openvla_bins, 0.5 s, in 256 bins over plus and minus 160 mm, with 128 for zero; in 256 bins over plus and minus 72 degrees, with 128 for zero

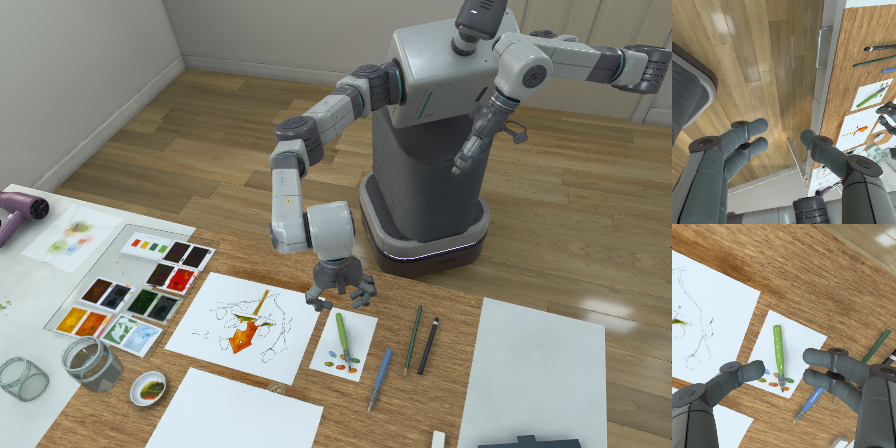R 13 165 930, 9 69 72, 98 -18 5, 36, tips 0 -27 130, 12 26 130, -12 26 131. L 277 -133 1015, -36 70 62, -46 44 -77, 35, tips 0 27 145, 12 -25 146, -12 -25 146. Camera 873, -8 -67 -74

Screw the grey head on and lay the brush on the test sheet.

129 108 124 128 128 128 73 128 128 128 128 128 128 128 128 128 128 128 128 128 128 128 70 128 128 128 128 128 128 128 128 128
